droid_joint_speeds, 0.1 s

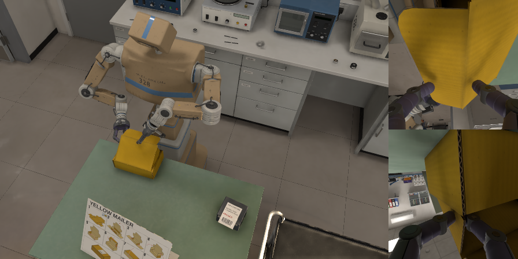R joints 27 35 -101 120 70 -19 -69, 390 -96 956, 90 43 -5, -42 90 13, 0, tips 0 -4 144, 0 9 147. L joints 101 22 -90 106 -61 10 -2, 369 17 1029, 2 -50 -87, 100 -2 3, 52, tips 0 35 146, 0 -34 147. Torso joints 523. Base. Camera 1314 606 2506, -58 -18 -79, -31 95 1

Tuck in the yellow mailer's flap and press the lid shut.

[0.00, 0.00, 0.00, 0.00, 0.00, 0.00, 0.00, 1.00, 0.000, -0.051, 0.025, 0.000, 0.140, 0.144, -0.03, 0.06, -0.02, 0.16, 0.04, -0.21, 0.00, 0.58, 0.000, 0.000, 0.000, 0.000, 0.000, 0.000, 0.000, 0.000, 0.000, 0.00]
